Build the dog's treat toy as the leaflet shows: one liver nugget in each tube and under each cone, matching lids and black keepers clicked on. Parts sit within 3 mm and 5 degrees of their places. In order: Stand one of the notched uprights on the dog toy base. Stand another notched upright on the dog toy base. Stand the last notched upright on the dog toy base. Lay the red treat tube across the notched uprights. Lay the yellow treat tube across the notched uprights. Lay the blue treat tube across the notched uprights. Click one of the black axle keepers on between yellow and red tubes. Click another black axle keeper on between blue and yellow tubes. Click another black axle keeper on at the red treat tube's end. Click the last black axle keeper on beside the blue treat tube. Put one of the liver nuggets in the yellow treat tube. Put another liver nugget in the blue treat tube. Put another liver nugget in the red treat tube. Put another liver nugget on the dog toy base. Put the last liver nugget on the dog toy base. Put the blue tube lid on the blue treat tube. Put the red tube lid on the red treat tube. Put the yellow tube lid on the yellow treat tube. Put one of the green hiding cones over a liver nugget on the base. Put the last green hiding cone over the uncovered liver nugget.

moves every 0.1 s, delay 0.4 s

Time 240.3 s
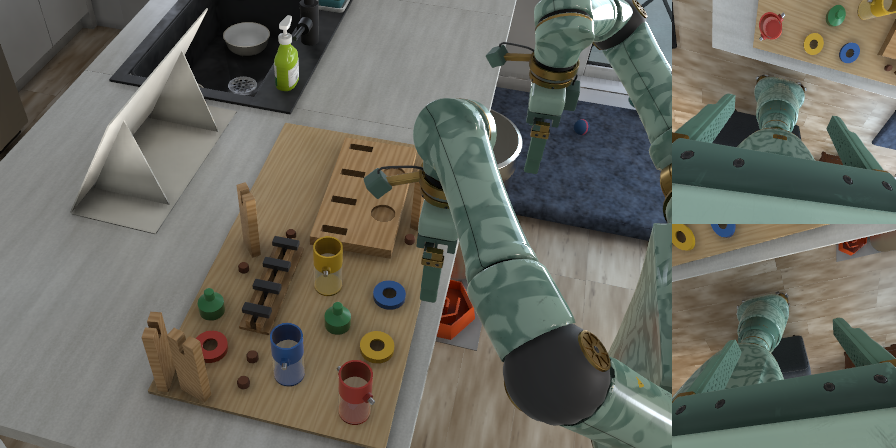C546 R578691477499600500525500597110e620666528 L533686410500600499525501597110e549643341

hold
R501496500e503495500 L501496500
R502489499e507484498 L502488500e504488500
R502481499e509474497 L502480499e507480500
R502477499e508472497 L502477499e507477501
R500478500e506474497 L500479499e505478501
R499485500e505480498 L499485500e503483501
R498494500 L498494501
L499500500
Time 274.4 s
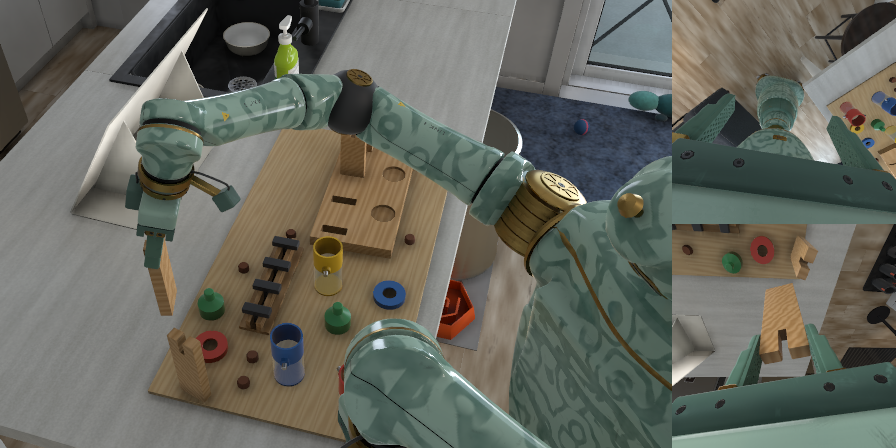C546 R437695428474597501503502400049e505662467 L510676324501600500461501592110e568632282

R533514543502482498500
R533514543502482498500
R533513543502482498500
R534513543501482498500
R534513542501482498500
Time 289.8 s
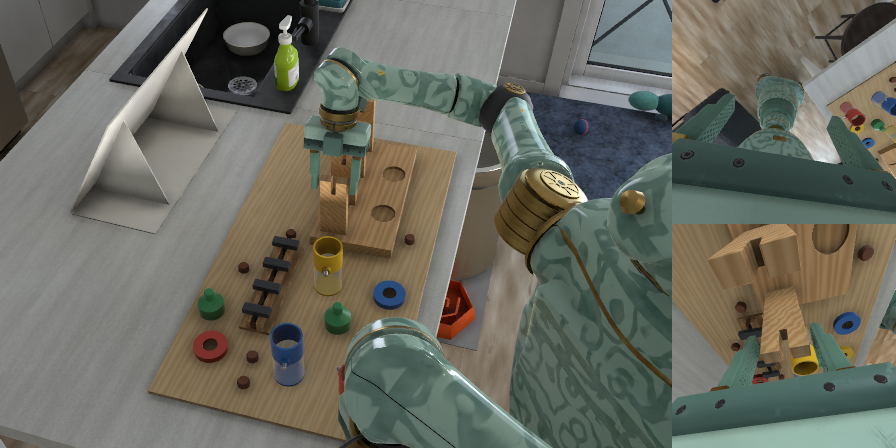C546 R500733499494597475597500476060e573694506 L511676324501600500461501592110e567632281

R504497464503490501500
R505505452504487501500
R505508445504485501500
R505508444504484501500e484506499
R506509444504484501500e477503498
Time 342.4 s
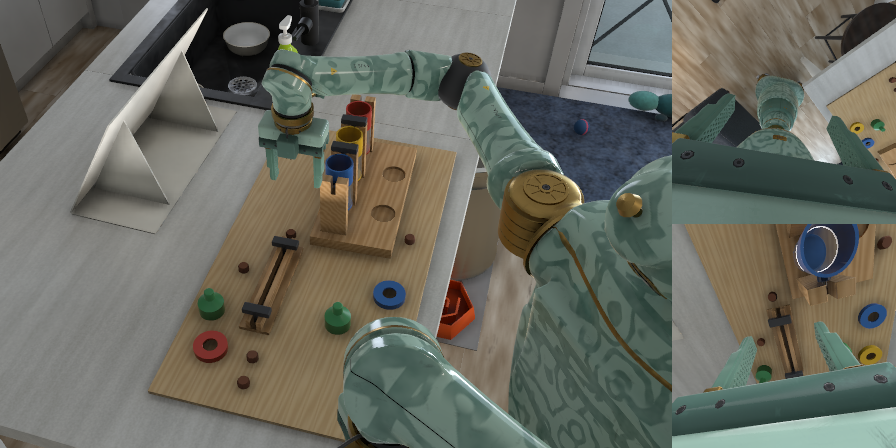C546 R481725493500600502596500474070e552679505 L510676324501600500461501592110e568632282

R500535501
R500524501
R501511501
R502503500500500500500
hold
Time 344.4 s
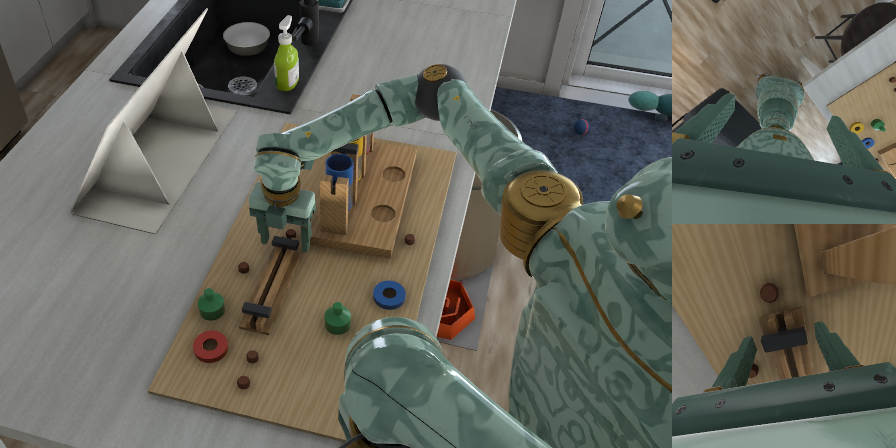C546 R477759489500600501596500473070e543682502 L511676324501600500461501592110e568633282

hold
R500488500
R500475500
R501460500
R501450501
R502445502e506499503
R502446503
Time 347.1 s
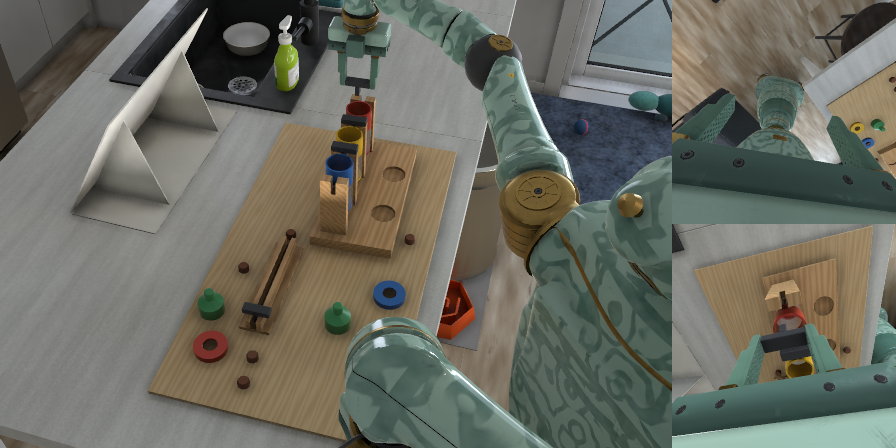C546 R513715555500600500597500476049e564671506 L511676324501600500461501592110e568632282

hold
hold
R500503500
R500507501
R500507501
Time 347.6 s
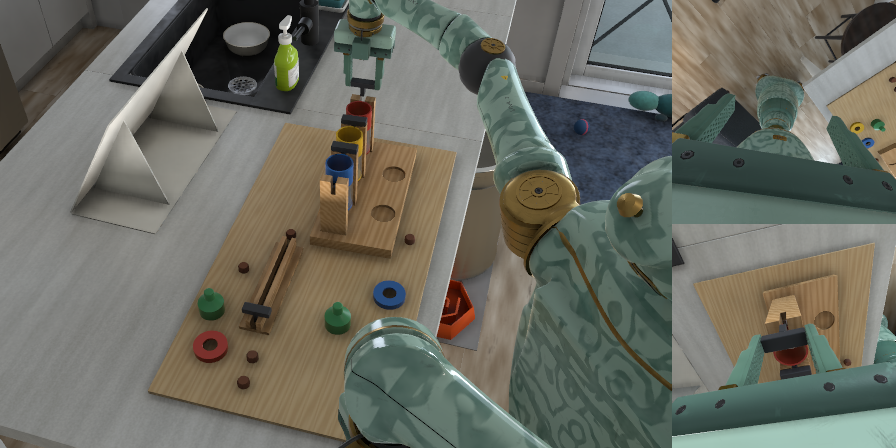C546 R516719561500600501597500477049e562673506 L511676324501600500461501592110e567632282

R501506500
R501508500
R501511500
R500508500
hold
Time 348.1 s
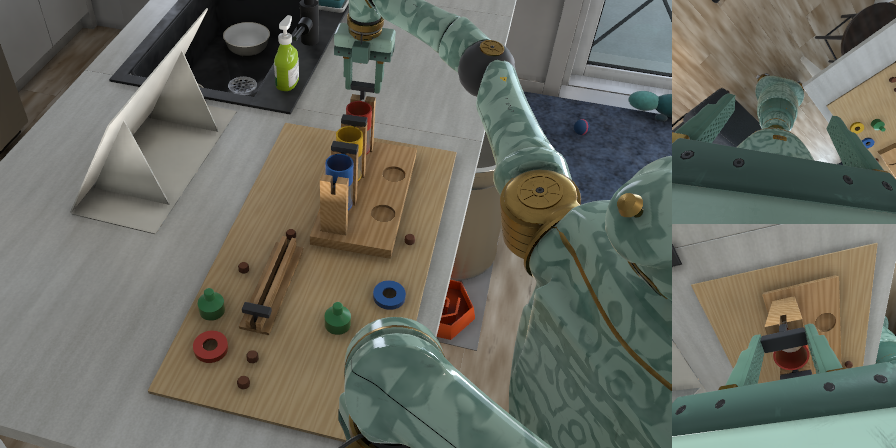C546 R516722561501600501597500476049e562674506 L511676324501600500461501592110e568632282

hold
hold
R500504499e502506500
R500508500
R501510500
R501509501
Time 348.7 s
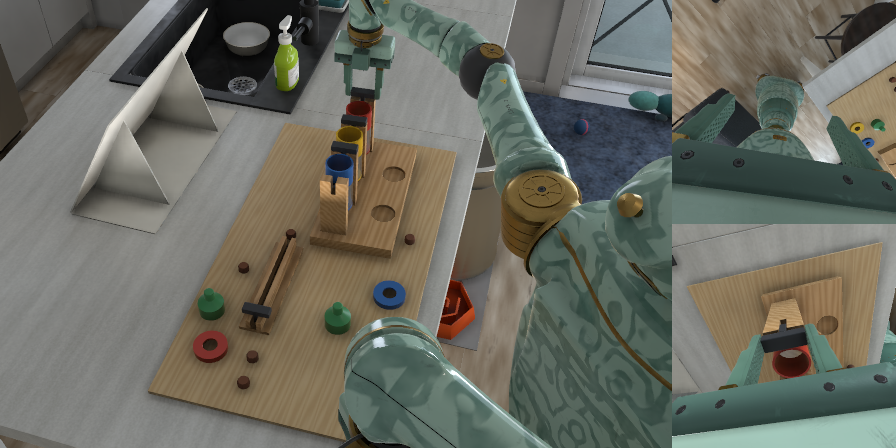C546 R516725562500600501597500476049e563675506 L511676324501600500461501592110e568632282

R500510501500500500500
R500509502
R500505502
R500500502
R500497501
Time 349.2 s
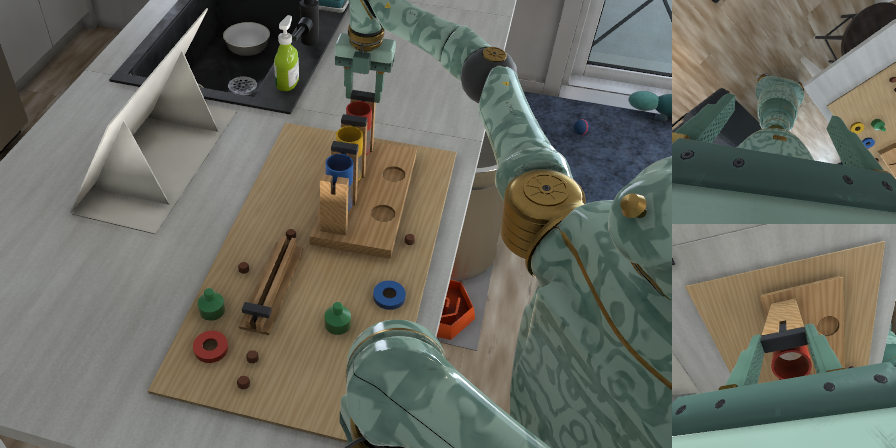C546 R516727561500600502597500476049e563677507 L511676324501600500461500592110e567632282

R500495500
hold
hold
hold
hold
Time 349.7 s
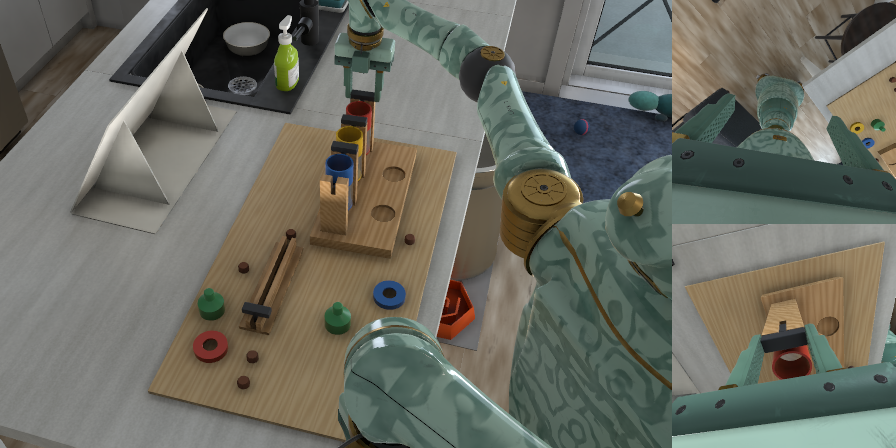C546 R516727562501600501597500477049e563677507 L510676324501600499461501592110e567632282

R500498500
hold
R501501500
R501504500500500500512
hold
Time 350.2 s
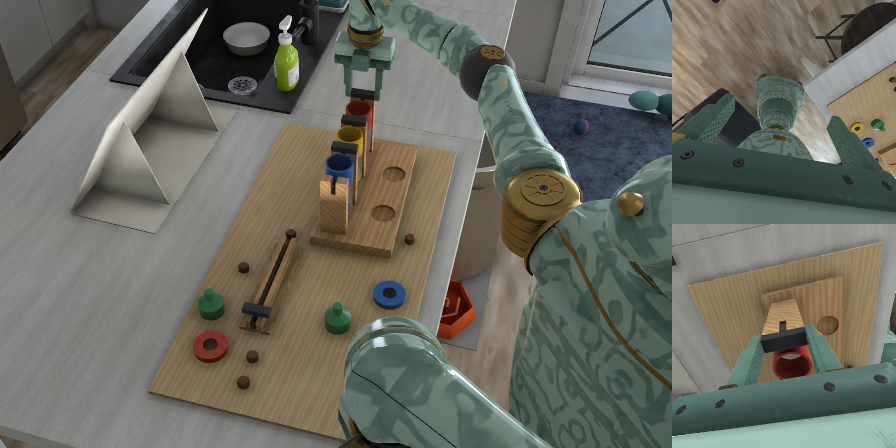C546 R516726561500600501597500476049e563676507 L511676324501600499461501592110e568632282

hold
hold
hold
hold
R500490499
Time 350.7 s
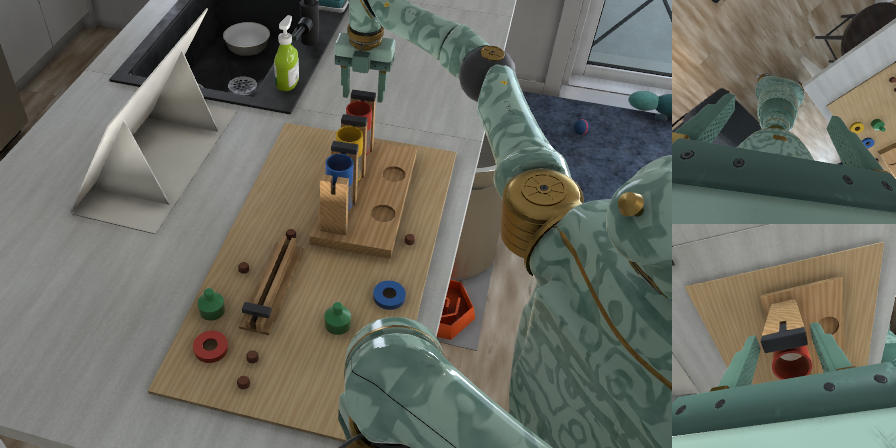C546 R516727561501600501597500476061e563677507 L511676324501600500461501592110e568632281

R499481498
R498477493
R495480486
R490488476e512499500
R486496466500500500509e514505501
R482501456e514507501
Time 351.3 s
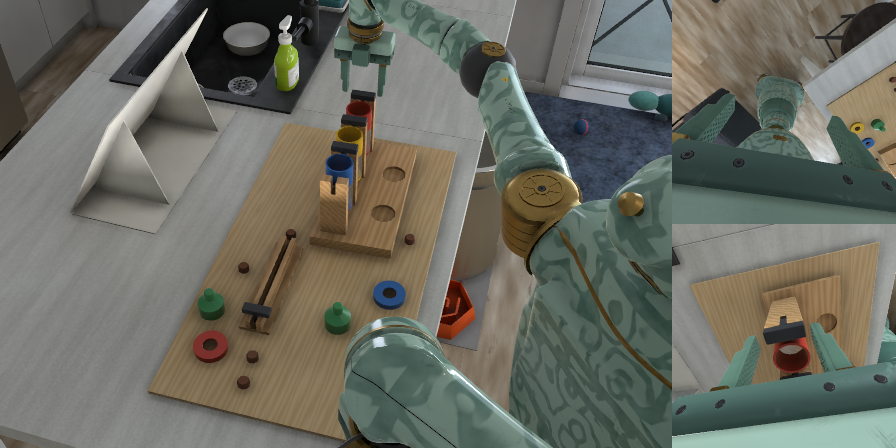C546 R516722561500600501597500476061e563675506 L511676324501600499461501592110e567632282

R479503450500501500500e509507501
R478504446e503507501
R478504446e499508500
R477504447e494508500
R477505447e488508500
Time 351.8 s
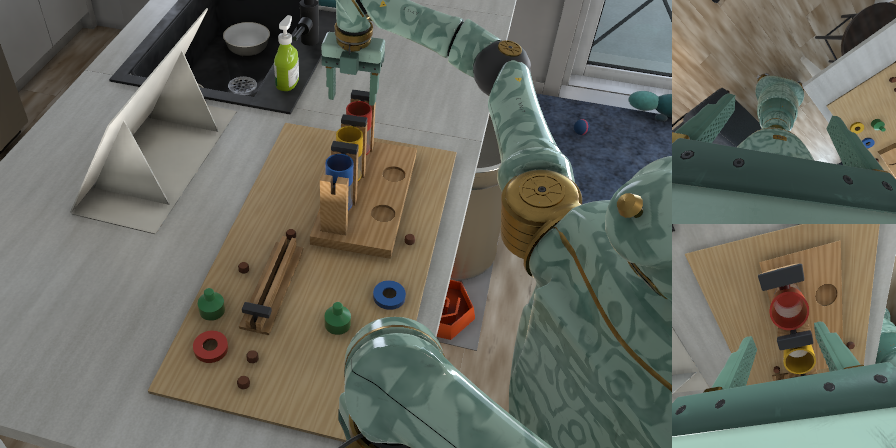C546 R508718545500600502597500476070e569674507 L511676324501600499461501592110e568632282

R477505447e483507500
R478506446499501500500e481507499
R477507446e478507498
R478510448
R478512450
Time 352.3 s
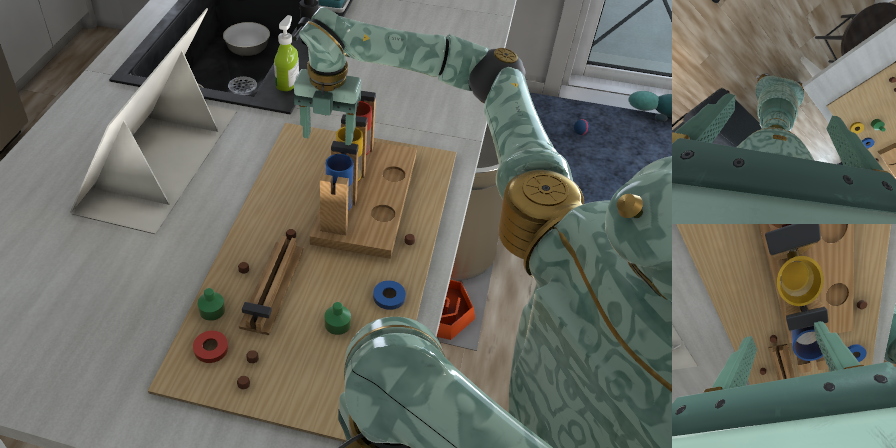C546 R496721517500600502597501476070e567678507 L511676324501600499461501592110e568632282

R479517452
R479521452
R480524452499501500500
R480526452
R479526453
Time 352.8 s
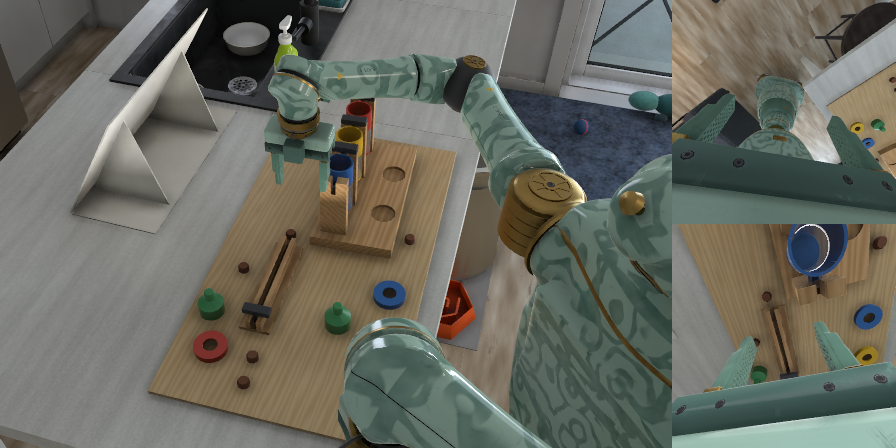C546 R484726491500600502597501475070e555681506 L510676324501600499461501592110e567632281

R480526453
R480525454
R482523459
R486521466
R491518478
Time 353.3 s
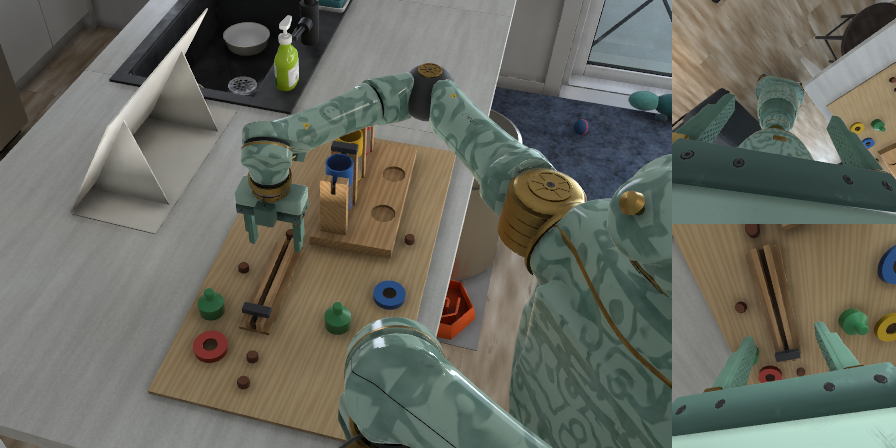C546 R473739466500600501596500474070e538681500 L511676324501600499461501592110e567632281

R495515489
R498509497
R500504500
hold
hold
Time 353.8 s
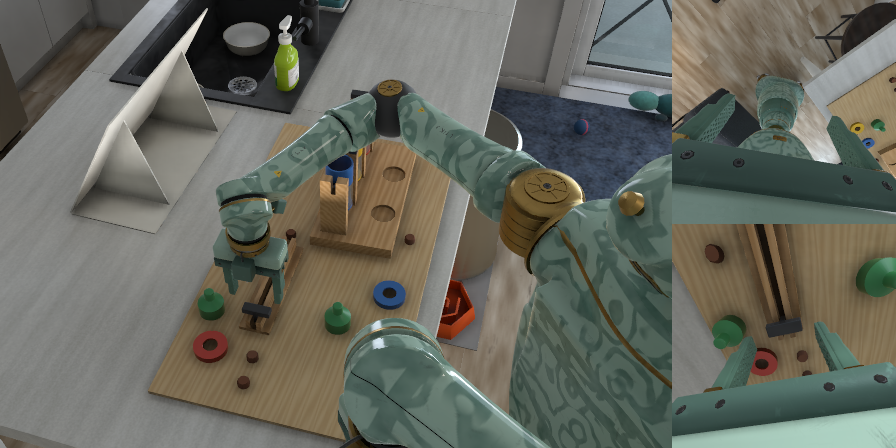C546 R466750449500600501597500474070e523682491 L510676324501600499461501592110e567632281

R500504500
R501509500500501501500
R501514500
R501516500
R500514500
R500509499
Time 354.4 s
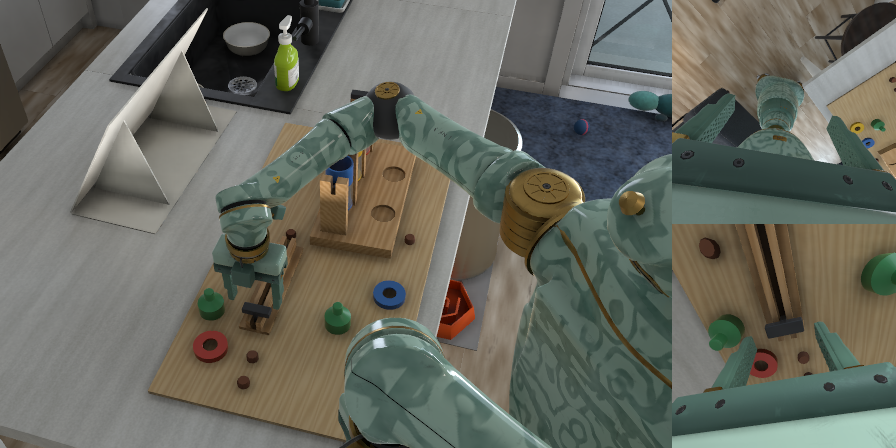C546 R465752449500600501597500474070e522683490 L511676324501600500461501592110e567632281

R500504499
R501501500
hold
R501499500500500500466
hold
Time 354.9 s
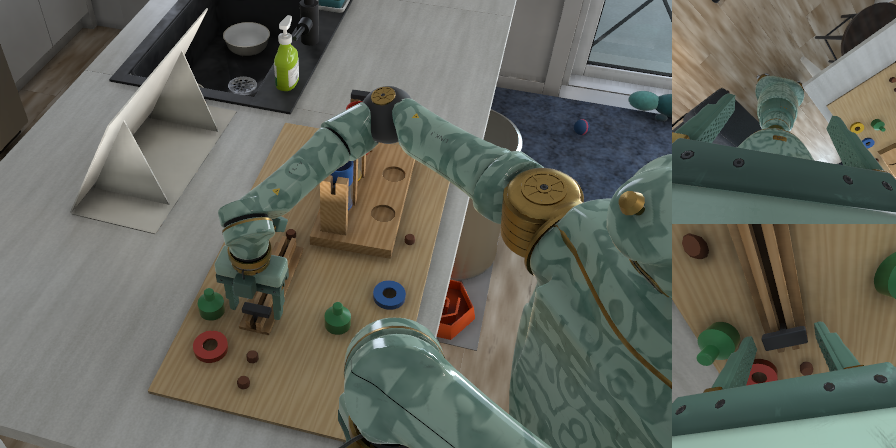C546 R465759449499600501596501473070e521684490 L510676324501600500461501592110e567632281

hold
hold
hold
hold
R500490500
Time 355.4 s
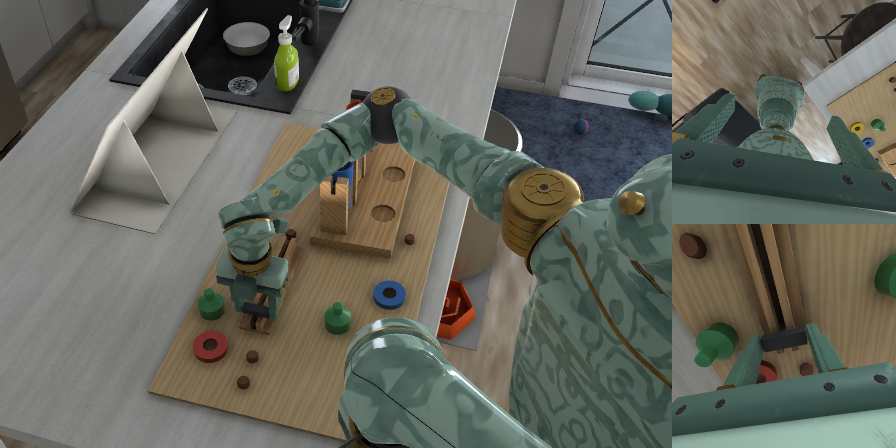C546 R465759449499600501596501473052e521684490 L511676324501600500461501592110e567632281

R501480501
R503473504
R507471510
R514470520500499500500
R521470530
R525470536
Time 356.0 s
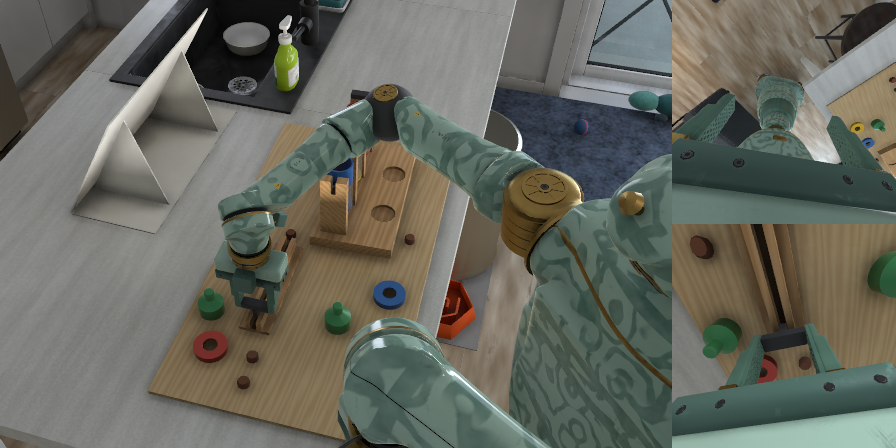C546 R466754449499600501596501473049e522684490 L510676324501600500461501592110e567632281

R526470538e536501518
R526470538e536503517
R525469538501499499500e535504514
R526469538
R526470538500499499500
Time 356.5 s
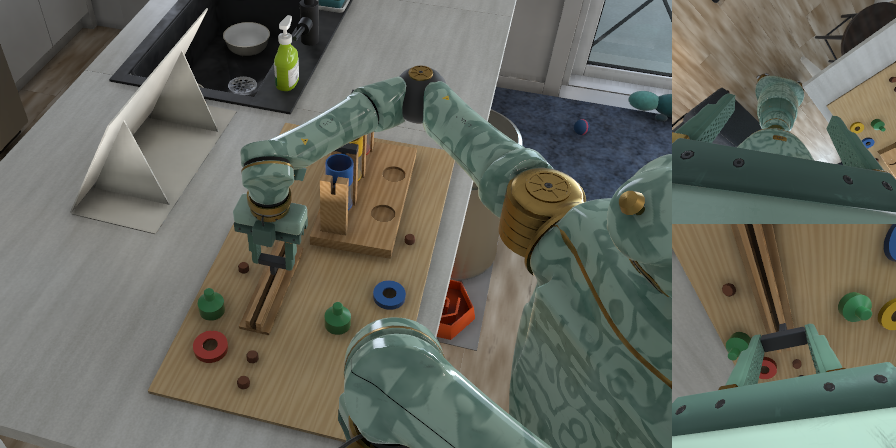C546 R475739462498600500596502474049e535681498 L511676324501600500461501592110e567632281

R526470538
R525471537
R523477533
R520484529e521495502
R515495523501499499500e516499501
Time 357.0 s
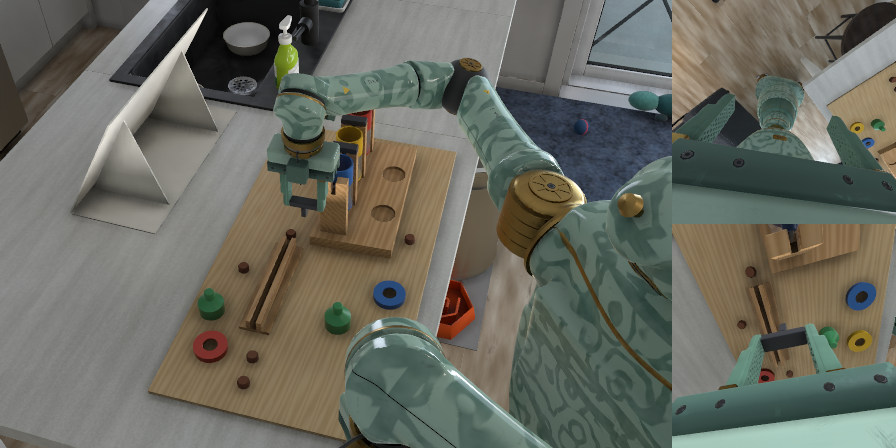C546 R487725480499600500597502475049e553682505 L511676324501600500461501592110e567632282

R511504517
R507511511
R504512506
R502508502
R501503501
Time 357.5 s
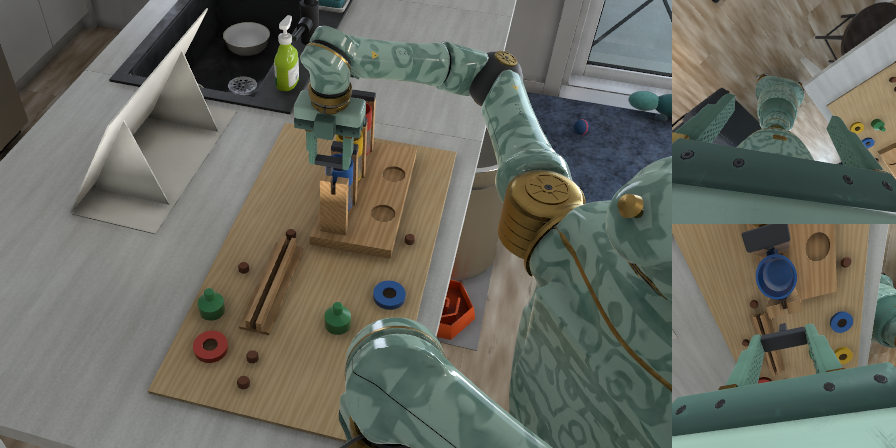C546 R498715496499600501597501476049e566679507 L511676324501600500461501592110e568633282

hold
hold
R500503501
R500507502
R500508501
R500507500
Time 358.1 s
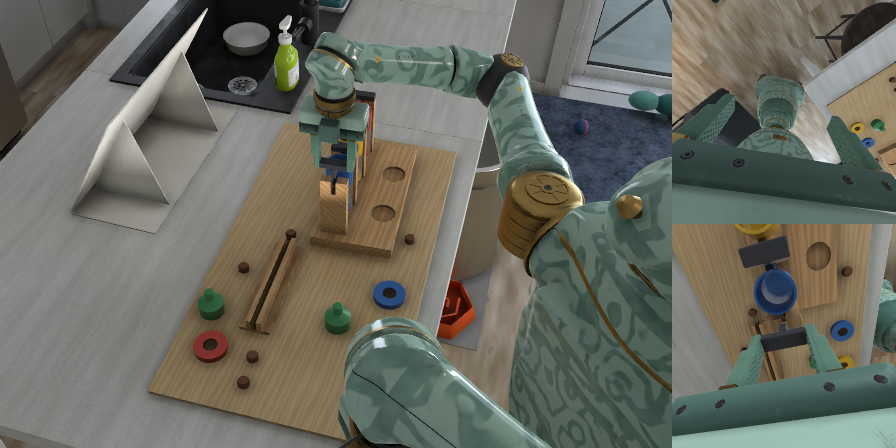C546 R500719499500600501597501476049e570680507 L511676324501600500461501592110e568633282

R501509500
R501511500
hold
R500502500
hold
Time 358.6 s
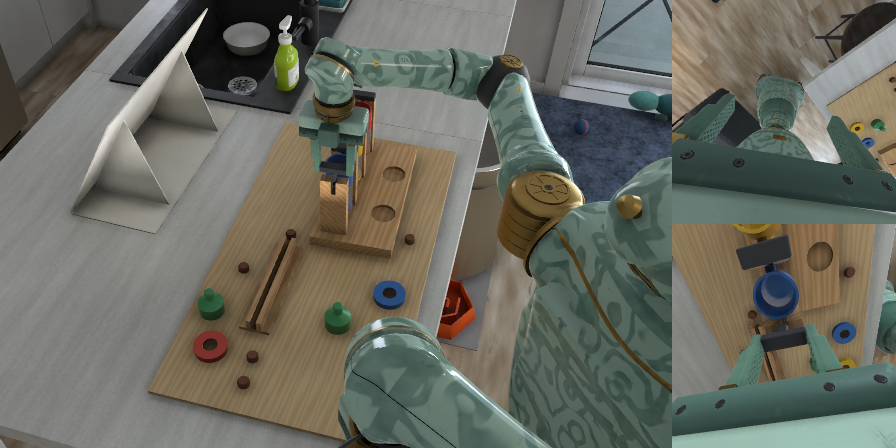C546 R500722499500600501597500476049e570681507 L511676324501600500461501592110e568633282

hold
R500504500
R500508500e500507500
R500510500
R501509500
R501510501
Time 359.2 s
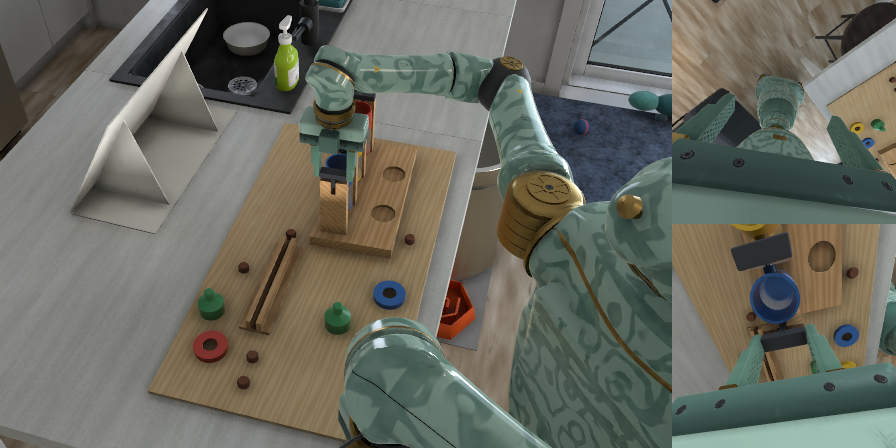C546 R500725499500600501597501476049e570682507 L511676324501600500461501592110e568633282

R500508501
R500504501
R500500501
R500497501
R500495500
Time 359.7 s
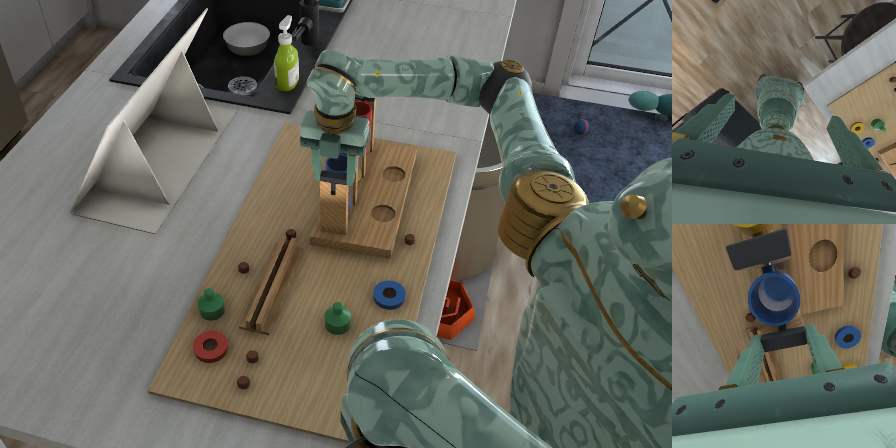C546 R500727499499600502597501476049e570684507 L511676324501600500461501592110e567632282

R501495500
R501497500
hold
hold
R500501500
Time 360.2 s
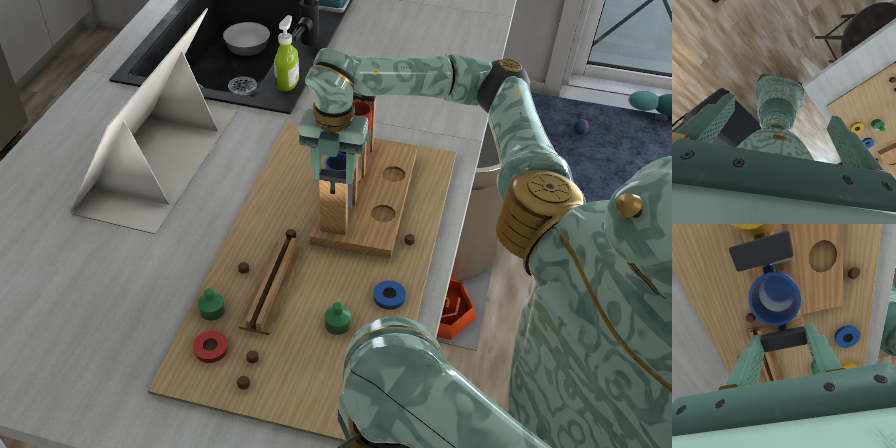C546 R500726499500600501597500476049e570683507 L510676324501600499461501592110e568633282

R500503500500500500512
hold
hold
hold
hold
